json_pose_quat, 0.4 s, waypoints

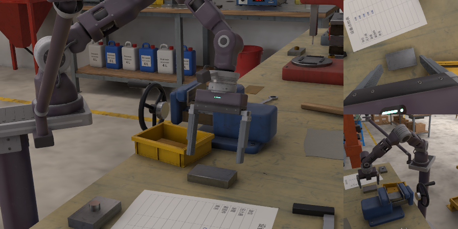R 428 -266 59, -23 -23 -95, -71 71 0, 110. Camera 20 -1264 527, 28 90 -32, 95 -31 -4
{"arm": {"position": [0.428, -0.266, 0.059], "rotation": [0.150, 0.376, -0.912, 0.062], "gripper": 0.110}}

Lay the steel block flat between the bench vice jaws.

{"arm": {"position": [0.419, -0.275, 0.018], "rotation": [0.149, 0.377, -0.912, 0.063]}}
